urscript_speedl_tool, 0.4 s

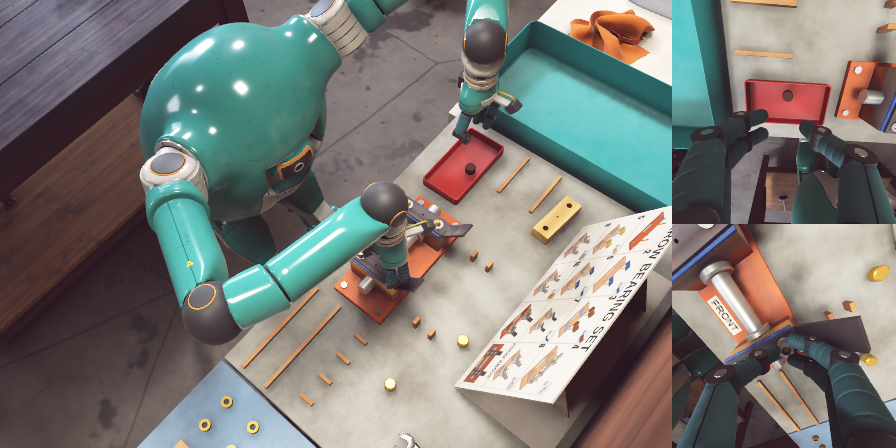R -19 1104 529, 0 100 1, 36 1 -93, 6, tips 0 -13 145, 12 11 146, -12 10 146. L 158 1067 807, 0 100 1, -66 0 -75, 34, tips 0 26 145, 12 -25 146, -12 -25 147. Base. Camera 1209, -9 86 49, 99 11 0

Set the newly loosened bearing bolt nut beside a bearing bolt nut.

speedl(in_tool([0.000, 0.000, 0.000, 0.00, 0.00, 0.00]), a=5) # right
rq_move(235) # right
set_thumb([0.000, -0.030, 0.012]) # right
set_index([0.000, 0.025, 0.007]) # right
set_middle([0.000, 0.025, 0.007]) # right
speedl(in_tool([0.000, 0.000, 0.000, 0.00, 0.00, 0.00]), a=5) # left
rq_move(187) # left
set_thumb([0.000, 0.000, 0.000]) # left
set_index([0.000, 0.000, 0.000]) # left
set_middle([0.000, 0.000, 0.000]) # left
set_base([0.000, 0.000, 0.000])
